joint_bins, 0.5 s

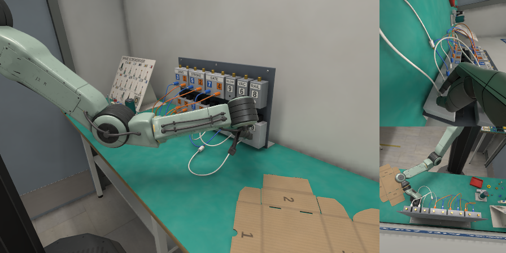R joints 17 40 62 58 -92 -140, 783 -8 821, 70 30 -65, -39 92 0, 1, tips 18 41 148, 21 70 150, 9 54 76, -14 52 68. Torso joints 528. Base. Camera 448 -681 1194, 17 90 -41, 98 -21 -5

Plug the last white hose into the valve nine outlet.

126 132 120 128 131 126 0 129 137 126 130 119 125 127 128 131 128 128 130 128 128 128 128
